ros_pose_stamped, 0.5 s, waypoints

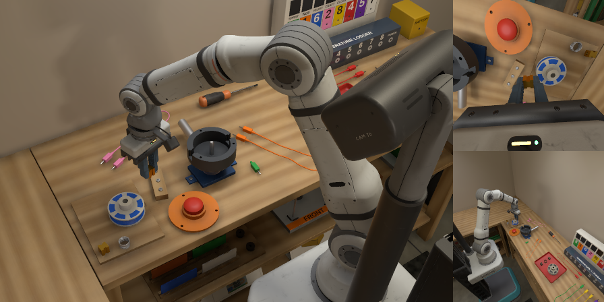R 491 256 974, 1 0 -100, -32 95 0, 18. Base. Camera -334 593 1920, 59 -39 -71, -53 -84 2
pose: {position: {x: 0.4914, y: 0.2561, z: 0.9744}, orientation: {x: -0.164, y: 0.986, z: 0.000, w: 0.005}}
gripper: {position: 0.0179}
base: {forward: 0.0000, left: 0.0000, turn_left: 0.000}

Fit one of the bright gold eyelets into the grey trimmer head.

pose: {position: {x: 0.5064, y: 0.0611, z: 0.9931}, orientation: {x: -0.031, y: 1.000, z: -0.002, w: 0.002}}
gripper: {position: 0.0000}
base: {forward: 0.0001, left: -0.0001, turn_left: 0.000}
